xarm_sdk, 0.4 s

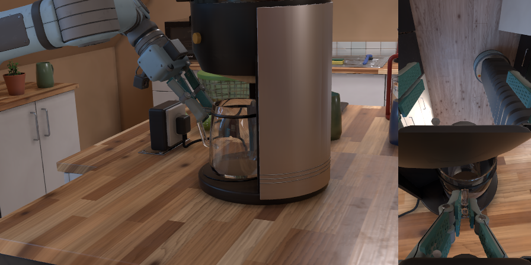R 281 -585 131, -8 -65 -75, -99 12 0, 10. L 522 388 180, 0 0 -100, 0 -100 0, 120. Camera -640 -1006 356, 88 41 -25, 41 -91 -4
right.set_servo_cartesian([281.5, -584.5, 131.4, -179.9, -41.1, -97.2])
right.set_gripper_position(72)
left.set_servo_cartesian([522.1, 387.8, 180.2, 180.0, 0.1, 0.0])
left.set_gripper_position(850)

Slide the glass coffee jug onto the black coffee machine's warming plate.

right.set_servo_cartesian([281.7, -584.7, 131.2, -179.9, -41.1, -97.2])
right.set_gripper_position(252)
left.set_servo_cartesian([522.0, 387.6, 180.4, 180.0, 0.1, 0.0])
